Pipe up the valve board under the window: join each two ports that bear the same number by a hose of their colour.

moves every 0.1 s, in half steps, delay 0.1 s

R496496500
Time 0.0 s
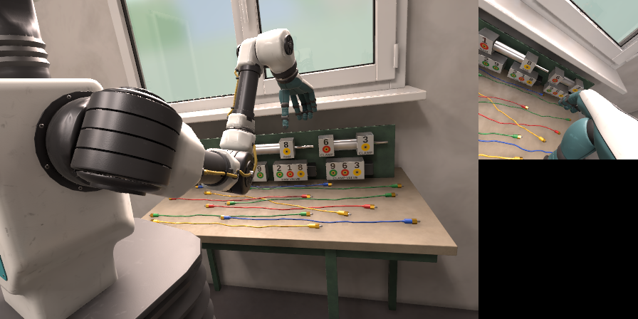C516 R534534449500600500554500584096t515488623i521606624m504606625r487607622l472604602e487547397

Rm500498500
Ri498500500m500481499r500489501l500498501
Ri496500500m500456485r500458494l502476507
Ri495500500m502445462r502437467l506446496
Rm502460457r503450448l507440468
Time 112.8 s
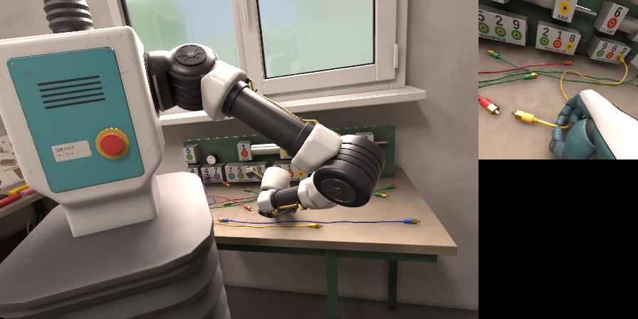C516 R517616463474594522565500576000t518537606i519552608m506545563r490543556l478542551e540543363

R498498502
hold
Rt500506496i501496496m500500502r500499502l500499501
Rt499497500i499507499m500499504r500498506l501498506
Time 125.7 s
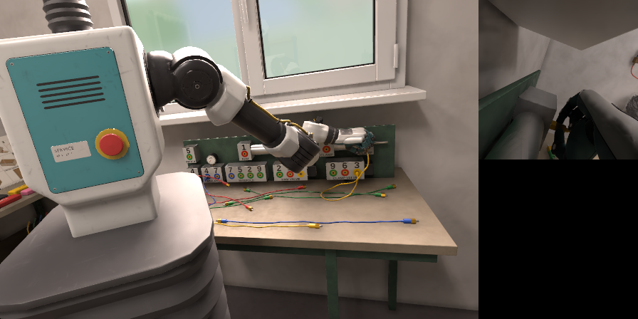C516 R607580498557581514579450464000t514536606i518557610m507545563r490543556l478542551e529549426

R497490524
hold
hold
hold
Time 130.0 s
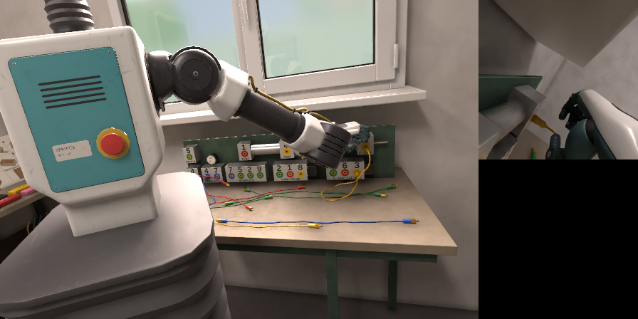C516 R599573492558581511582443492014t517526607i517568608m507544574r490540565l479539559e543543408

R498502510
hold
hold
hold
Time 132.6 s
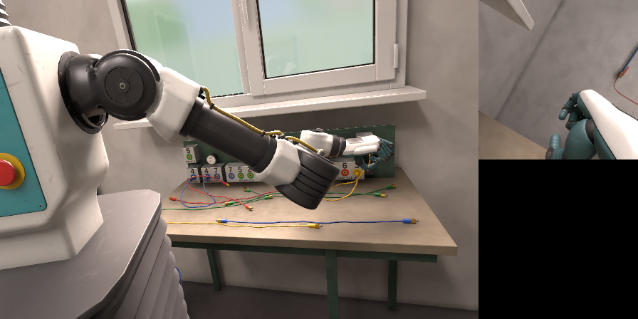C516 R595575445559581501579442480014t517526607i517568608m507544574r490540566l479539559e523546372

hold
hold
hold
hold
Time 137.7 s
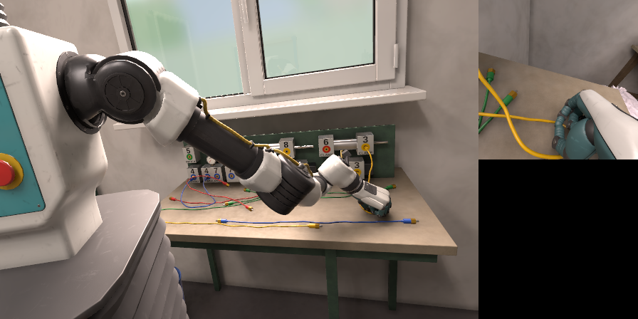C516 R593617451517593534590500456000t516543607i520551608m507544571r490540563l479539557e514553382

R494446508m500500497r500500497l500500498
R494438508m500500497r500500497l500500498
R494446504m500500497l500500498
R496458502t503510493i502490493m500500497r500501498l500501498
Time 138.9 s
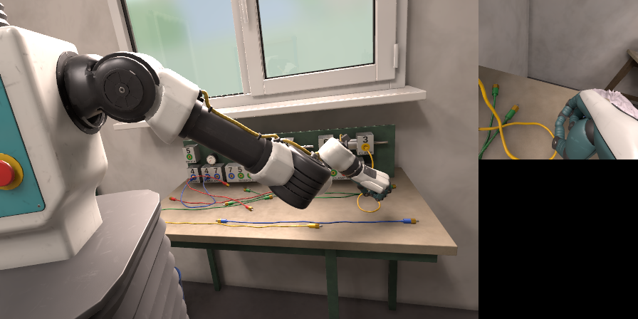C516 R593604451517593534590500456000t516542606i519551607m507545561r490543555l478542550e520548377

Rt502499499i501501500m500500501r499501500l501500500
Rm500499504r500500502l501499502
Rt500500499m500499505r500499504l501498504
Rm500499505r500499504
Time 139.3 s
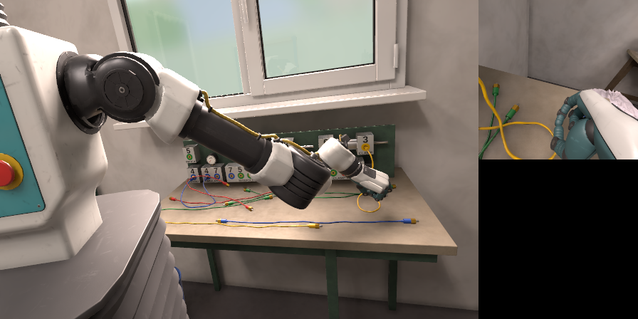C516 R593604452517593534590500456000t517540605i521553607m507545562r490543555l478542550e520548377

Rt502511493i502490493m500499504r500499503l501499503
R484492503496496498500t502509494i501492494
R461480514486486495500t501499499i501503499m499500502r500498503l501499502
R431474527480474495500t500487502i499515501m499500502r500499505l501498503
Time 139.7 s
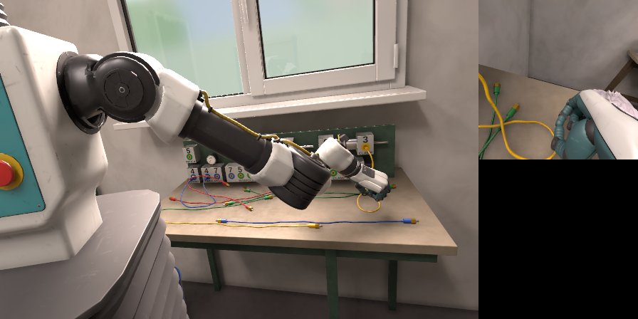C516 R591604452517593532590498457000t517541604i519552606m507544568r490541560l479540554e520548377

R402470536476464495500t500483502i499518502m500500502l501498503
R384478539476458497500t499486503i498514502m500500506r500500504l500499503
R378486539478454501500t500494500i499505500
R378496535484452505500i499500500
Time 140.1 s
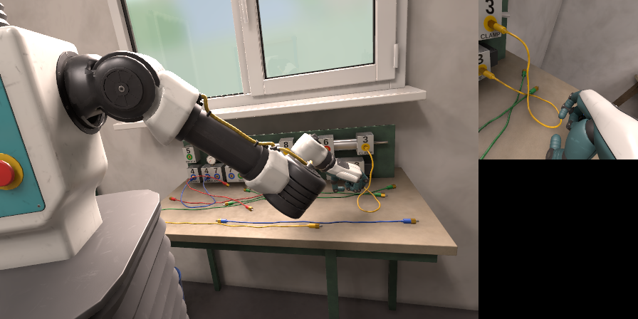C516 R572599459513597521598491481017t516525607i518570608m506544572r490540565l479538558e517551375

R381504531488450507500m500500501l500501501
R379510529490446510500t500501500
R381514527491444512500i500499500
R379516525495444512500
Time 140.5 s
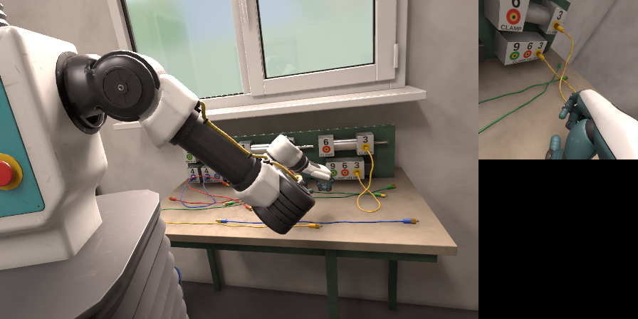C516 R549601465502599515599495516017t517525606i517569608m506544574r490540566l479539559e511558373

R379518523499444512500
R379516521503444514500t500501500i500499500
R379514519507444514500
R377510517511444513500
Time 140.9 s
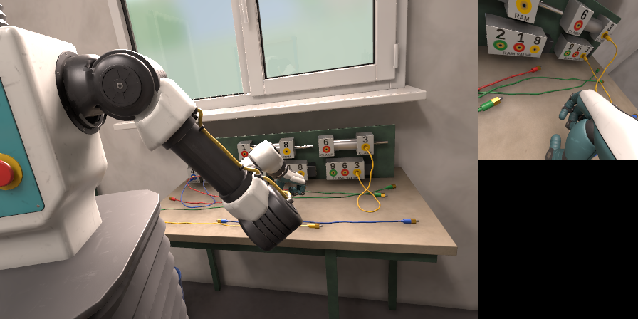C516 R528605469491599513588502548015t517525606i517568608m506544574r490540566l479539559e504563369

R377508515514444511500
R387502511516450511500
R410496508516460509500
R442494503512476507500
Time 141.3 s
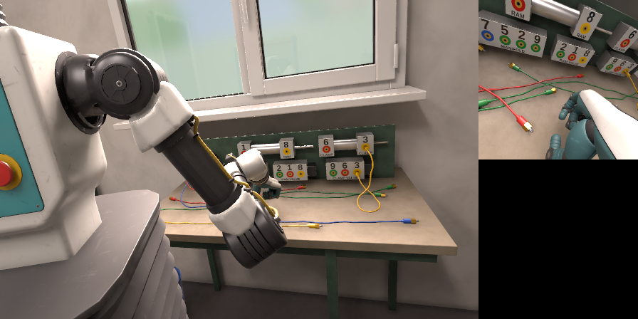C516 R504606472478596515564503577015t517526606i517568608m506544574r490540566l479539559e496569365

R472496503506488502500
hold
hold
hold
hold
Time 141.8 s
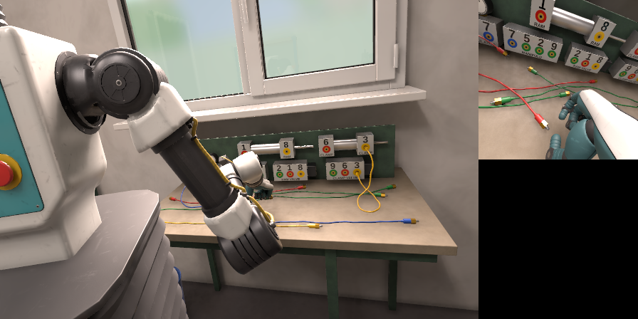C516 R496606473474595517555500583015t517526606i517568608m506544574r490540566l479539559e494570363

hold
hold
R500498500
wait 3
R494504508t500499500i500501500
R487512515500502500500
R479520525
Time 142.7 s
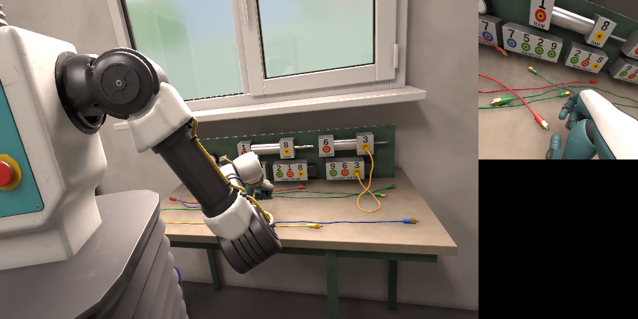C516 R496607473474595517555500583015t517526606i517568608m506544574r490540566l479539559e493570363

R477524531500504500500
R477524531500504500500
R479526527
R485526517500502500500
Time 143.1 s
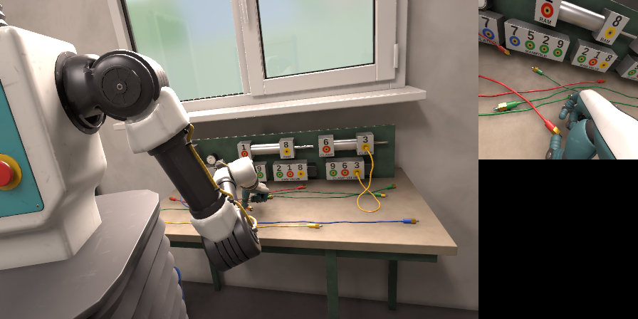C516 R492612479474595517557501582016t517525606i517569608m506544574r490540566l479539559e485573369

R492522508
R498518500
R498510500
R498504500
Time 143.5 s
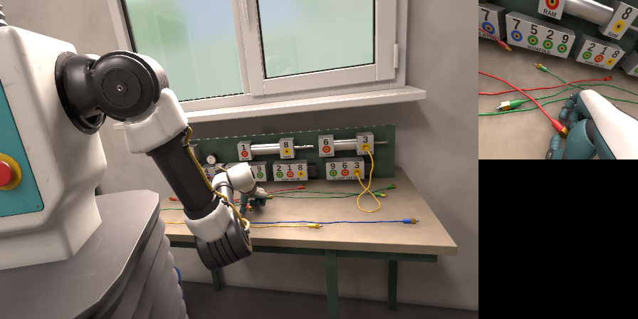C516 R491617481474595518558500582016t517525606i517569608m506544574r490540566l479539559e480575372

hold
hold
Rt501505500i501495500
hold
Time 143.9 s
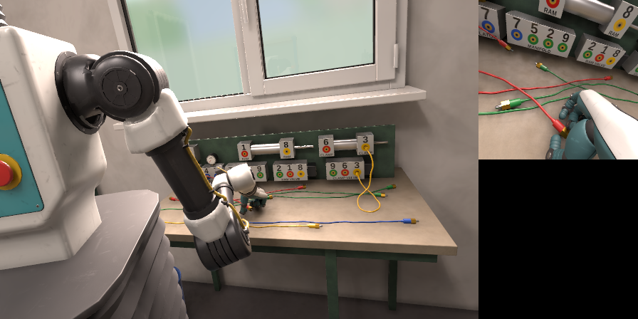C516 R491617481474595518558500582016t517525606i517568608m506544574r490540566l479539559e480575372

Ri500495500
Ri500495500
Rt500501500i500495500
Rt500502500i501495500
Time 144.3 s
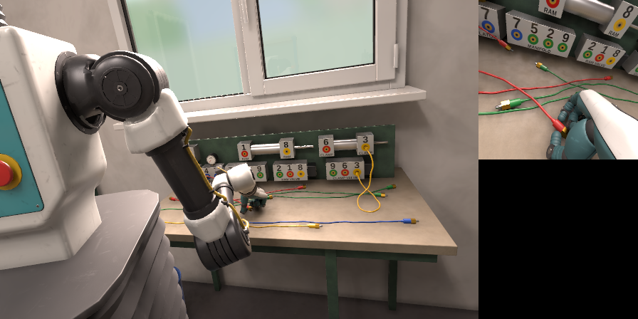C516 R491617481474595518558500582007t518530606i518562608m506544574r490540566l479539559e480575372

Rt500503500i501495500
Ri500497500
Rt500507497i501493496m500500499r500500499l500500499
Rt502515492i503486490m500500497r500500497l500500497
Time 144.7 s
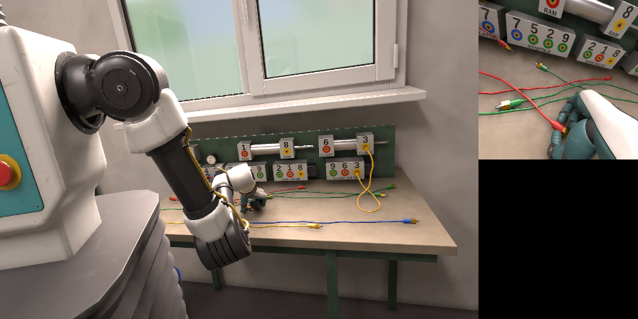C516 R491617481474595518558500582004t518532607i518558609m506544574r490540566l479539559e480575372

Rt503521487i505480485
Rt502518489i504483488m500500497r500500497l501501497
Rt502515493i503485492m500500497r500500497
Rt502514494m500500497l501501498
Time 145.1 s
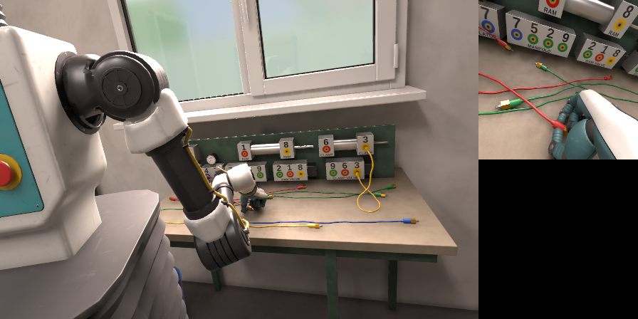C516 R491618481474595518558500582000t518535605i519557607m506544571r490540562l479540556e480575372

Rt501510496i502489494m500500497r500500497l500500498
Rt501508496i502490494m500500497l500500498
R498492500502498498500m500500497r500501497l500500498
R498480502502496494500m500500497l500501498
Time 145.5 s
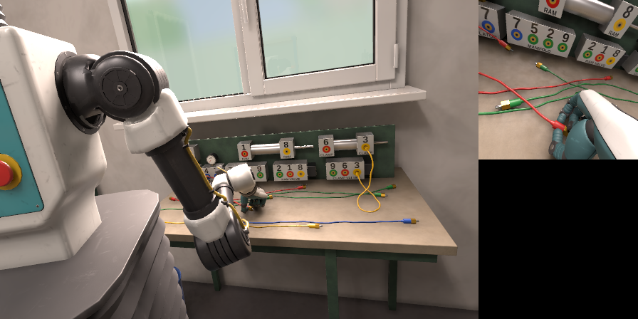C516 R491617481474595518558500582001t517535606i518557608m506544567r490540559l479540553e480575372

R494462506502490490500
R490444510505486484500m500501498r499501498l500501499
R487430511507480480500
R483420513507478478500
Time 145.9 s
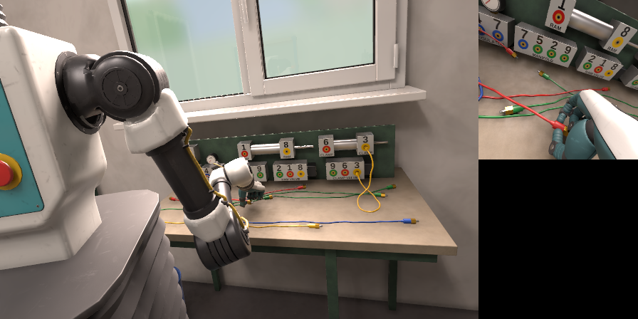C516 R490612482479596518553495585001t517535605i519557608m506544564r490541557l478541552e480575372

R481412513509476478500t502508496r500502499
R477406513511474476500
R475398513513470475500
R473394515515470473500
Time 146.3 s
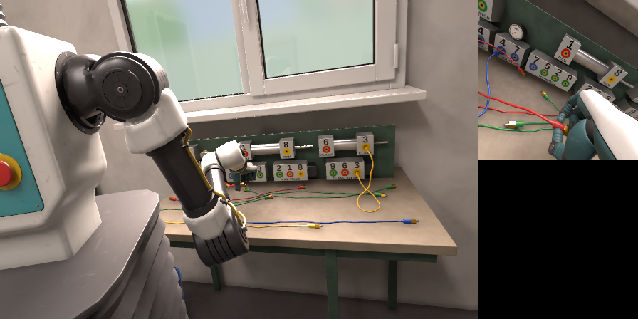C516 R487593485492597523535481592001t517534606i519557608m506545563r490543556l478542551e479575375

R471390517517470473500
R471390517519470473500
R469390517523470475500
R471394517525472475500
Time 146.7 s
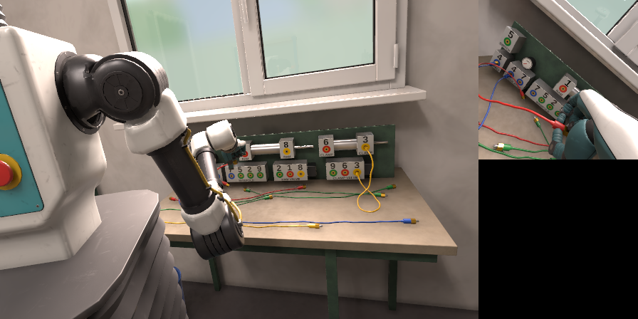C516 R482572489505594534510466593001t517534605i519557608m506545563r490543556l478542551e477574380

R471392517527474475500
R471392517527474473500
R471392517529476473500t502511495i502487492
R471394515531476475500t502508496i502489494m500500499
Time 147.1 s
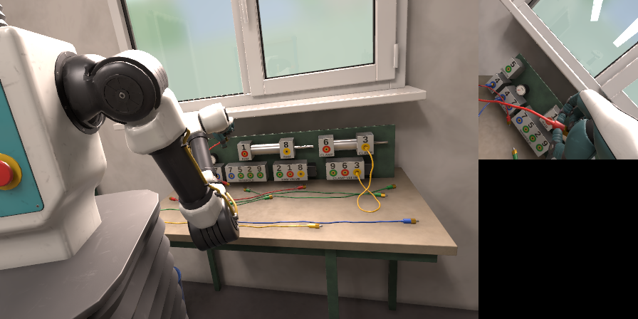C516 R478554493512586549490452587001t518534605i519557608m506545563r490543556l478542551e474573386

R471394515533478475500t502511495i501487492
R469392515535480476500t503513493i501485490
R469394515535482476500t503515492i500484488
R471394515537484478500t504517491i501482487
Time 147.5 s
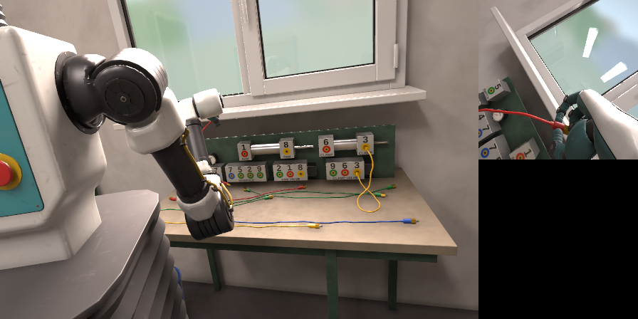C516 R473533497517571569468438572001t517535605i522556608m506545562r490543556l478542551e472571393

R473394513539486478500t504519489i503481486
R474394509539488480500t504520488i504480485
R476394503541490480500
R478394499541492480500t504520489
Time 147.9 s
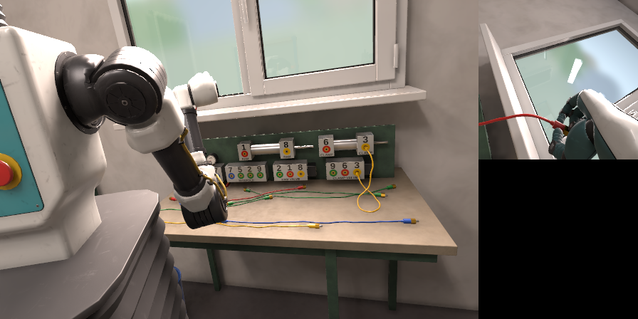C516 R467510501519546587450428548001t518535605i519556608m506545562r490543556l478542551e468568401

R480392495543494480500
R480392489545496482500
R483394479545500482500
R487398469545502482500
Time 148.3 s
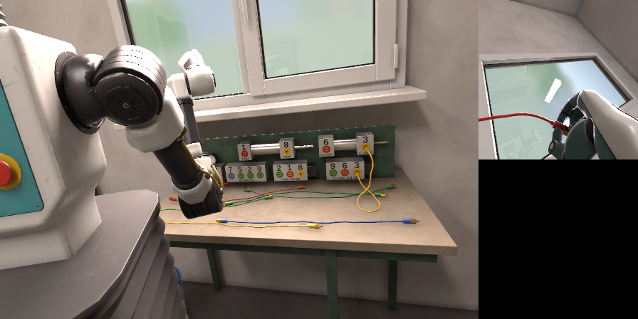C516 R464491501519520596440425528001t518535605i519557608m506545562r490543556l478542551e466565407

R492398460545506482500
R496404450543510482500
R496416448539512484500
R498434454533510487500
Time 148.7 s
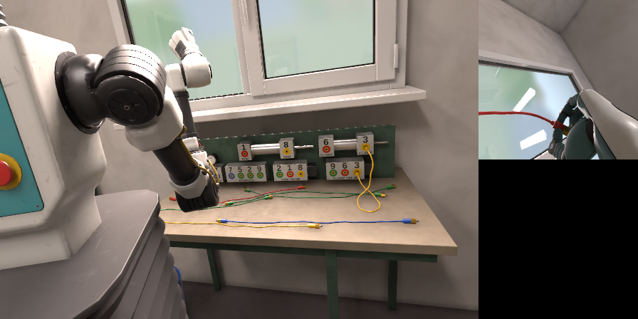C516 R463470494524489596431428508001t518535605i519557607m506545562r490543556l478542551e464562411

R497456470522506493500
R499478484t504518490i505481487l500500499
Rt503514493i503485490r500500499
Rt502509496i502489493m500501499r500501499l500501499
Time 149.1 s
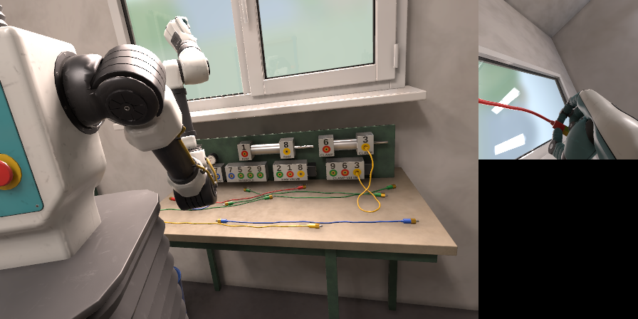C516 R463461487527472592427431500001t518535605i519557608m506545562r490543556l478542551e462561412

Rt502508497i502490494r500500499
hold
Rm500500501
hold
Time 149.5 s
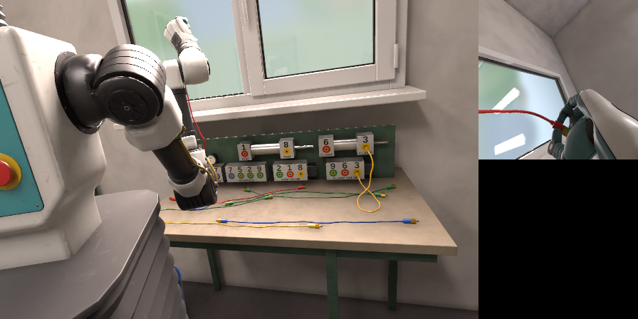C516 R463461487527472592427431500002t518534606i518557608m506546561r490543555l478543550e462562412

R496496496
hold
hold
hold
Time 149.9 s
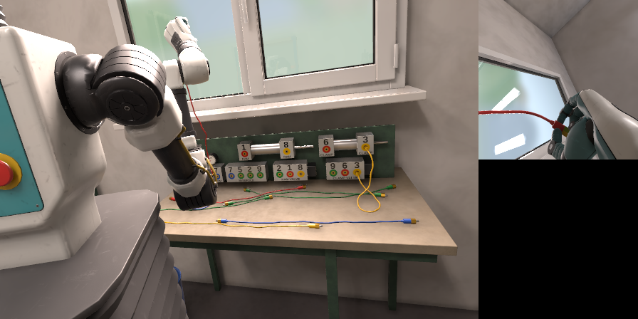C516 R463461487527472592427431500002t518534606i518557608m506546562r490543555l478543550e462562412

hold
hold
hold
hold
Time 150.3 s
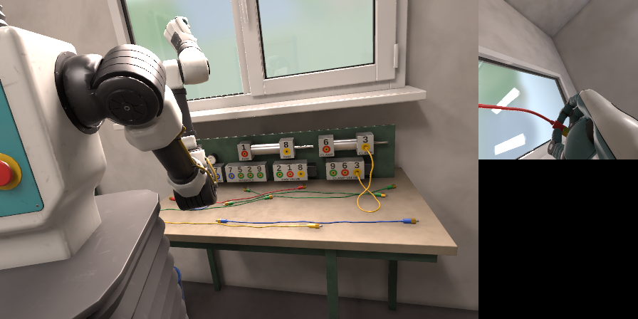C516 R463461487527472592427431500002t518534606i518557608m506546562r490543555l478543550e462562412

hold
hold
hold
hold
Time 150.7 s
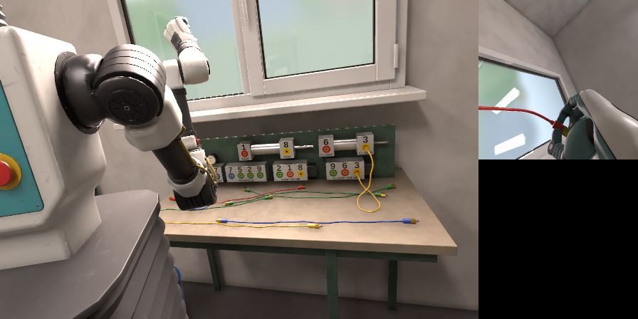C516 R463461487527472592427431500002t518534606i518557608m506546562r490543555l478543550e462562412

hold
hold
hold
hold
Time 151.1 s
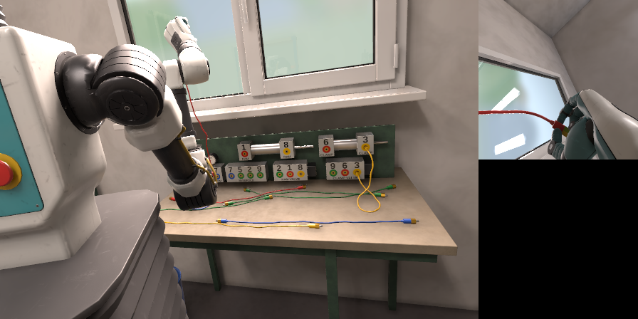C516 R463461487527472592427431500002t518534606i518557608m506546562r490543555l478543550e462562412

hold
hold
hold
hold
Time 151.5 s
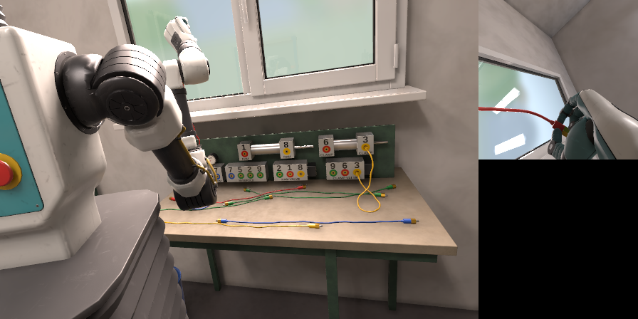C516 R463461487527472592427431500002t518534606i519557608m506546562r490543555l478543550e462562412

hold
hold
hold
hold
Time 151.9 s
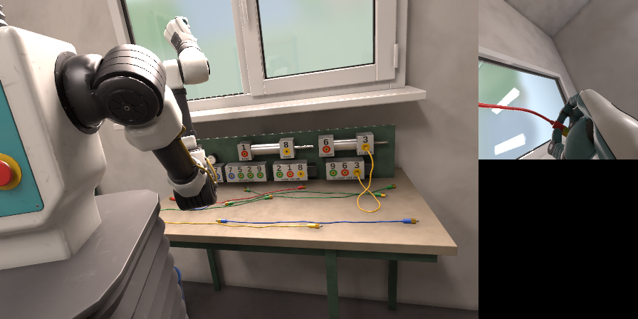C516 R463461487527472592427431500002t518534606i519557608m506546562r490543555l478543550e462562412

hold
hold
hold
hold
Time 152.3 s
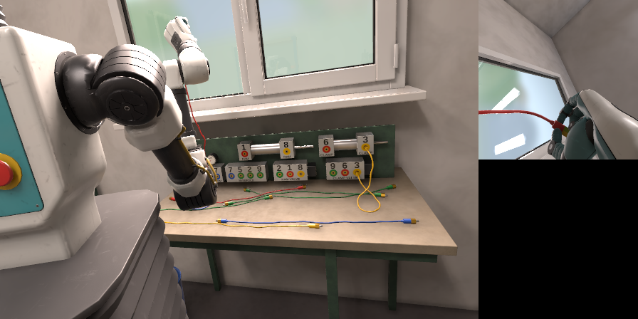C516 R463461487527472592427431500002t518534606i519557608m506546562r490543555l478543550e462562412

hold
hold
hold
hold
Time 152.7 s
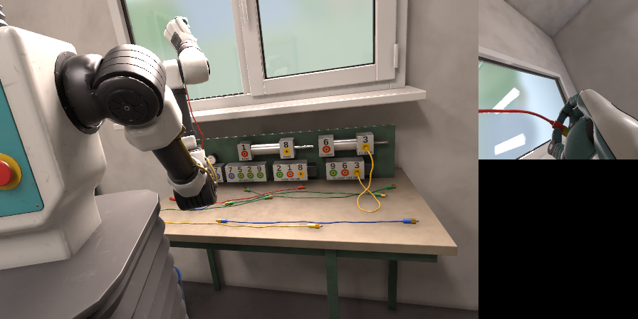C516 R463461487527472592427431500002t518534606i519557608m506546562r490543555l478543550e462562412

hold
R496490494486494493500
R496484490473488487500
R505484480455486480500t501510495i502489493r500500501l501499501
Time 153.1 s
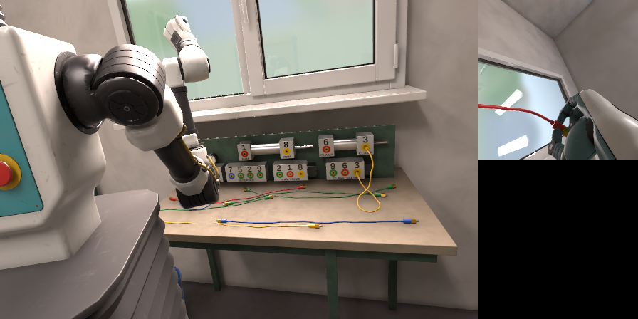C516 R463460487524476594426433502002t518534606i519557608m506546562r490543555l478543550e464561413

R517494473441490477500
R535508468433500479500t502512494i503487492
R552522466433510483500t502514493i503485490
R568532467435520485500t503517491i504483488
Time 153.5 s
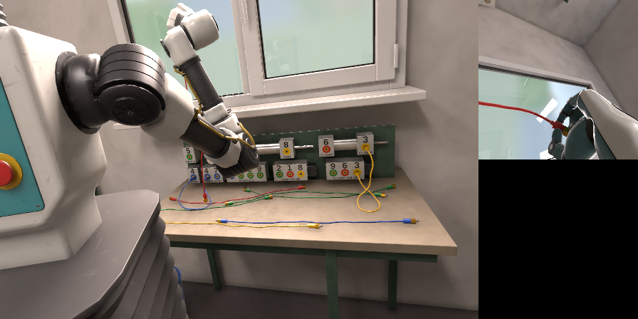C516 R468462483520511597417449523002t518534606i518557608m506546562r490543556l478542551e490546420

R581538470436528487500t503519490i504482487
R591542470438532489500t503520488i504480485
R595544472440532491500
R597548476444530494500
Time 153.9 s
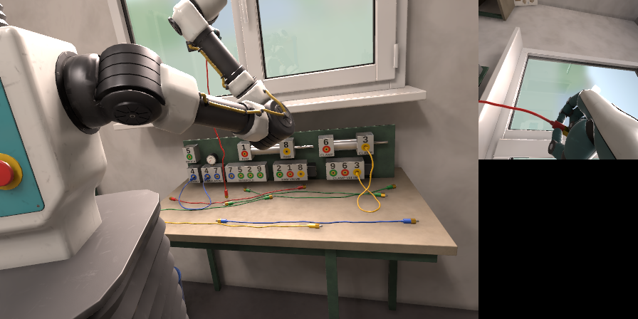C516 R483470477536543583420468551001t518535605i519556607m506546562r490543556l478542551e512528415

R595550480448528498500t503520489
R595556484450526500500
R593558488452524502500
R590562492454522502500
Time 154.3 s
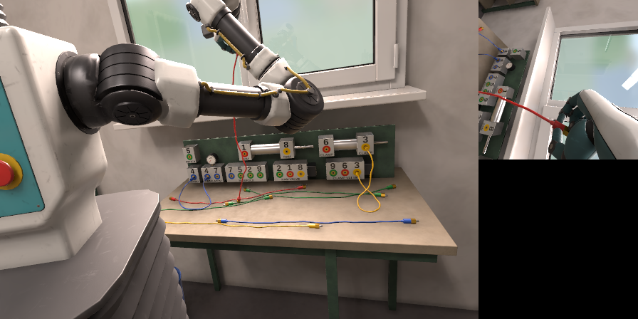C516 R506484471552569550433496574001t518535605i519556607m506546562r490543556l478542551e526517403

R590566496456520504500
R588568496458518506500
R588572494460516506500
R586574492464516508500
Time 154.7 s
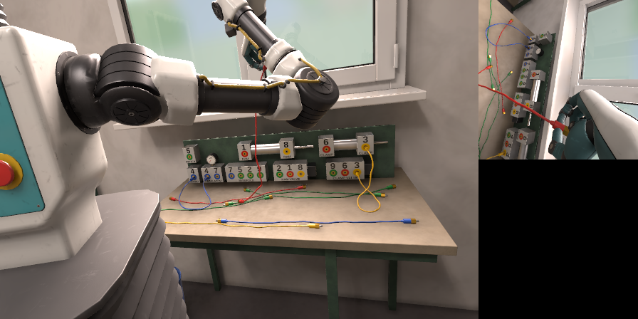C516 R524498469554582521443517581001t518535605i519556607m506546562r490543556l478542551e532513395

R587576490466516509500
R587578488470516511500
R583580486472516511500
R581580484475516511500
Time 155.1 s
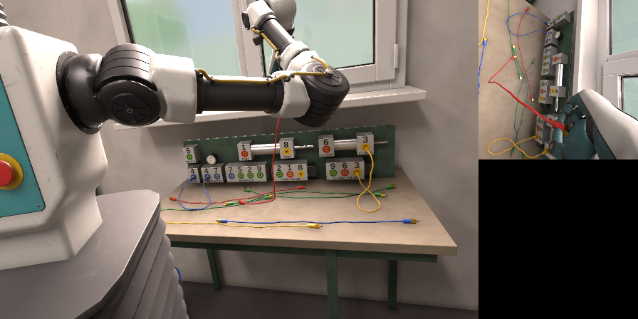C516 R542514466549587496450532581001t518535605i519556607m506546562r490543556l478542551e535512389

R579584481477516511500
R577586479481518511500
R573590479485518511500
R571590477489518512500
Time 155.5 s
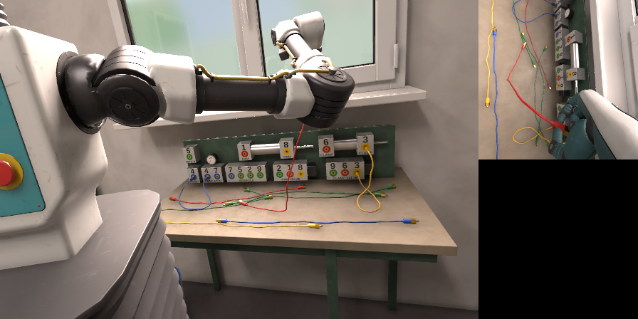C516 R555529462541589479456539581001t518535605i519556607m506546562r490543556l478542551e536512385

R569590475493518512500
R569592473497520512500
R565594473500522510500
R561598471504522510500
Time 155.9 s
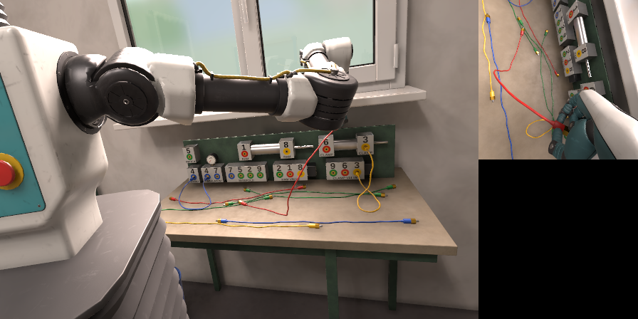C516 R569548458530591470463540584001t518535605i519556607m506546562r490543556l478542551e536513382

R557600470508524510500
R553600468512526509500
R548604466514528509500
R542604466516530509500
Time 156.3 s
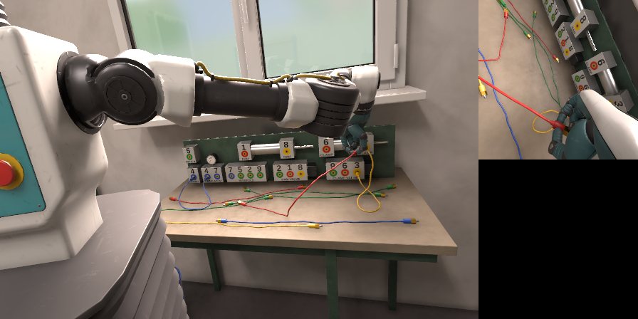C516 R582571452516594470476533591001t518535605i519556607m506546562r490543556l478542551e536516380

R537606468520532509500
R529602467522534509500
R521594469522534509500
R515582471520534507500
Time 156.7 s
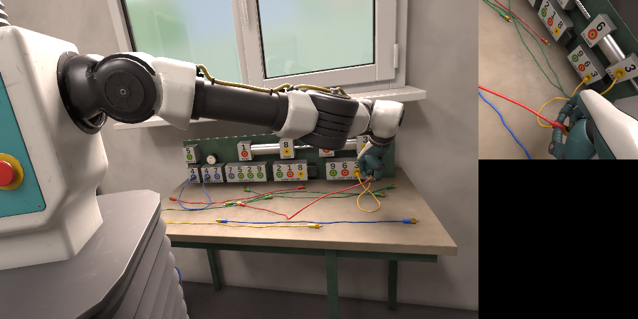C516 R589592446504598480495520598001t518535605i519556607m506546562r490543556l478542551e535521377

R511572474518532507500t504518490i504481486
R507556476516528505500t504519490
R505548480516526505500t503515492i503484489l500500499
R503536480512522503500t502511495i502488492m500500499r499501499l500501499
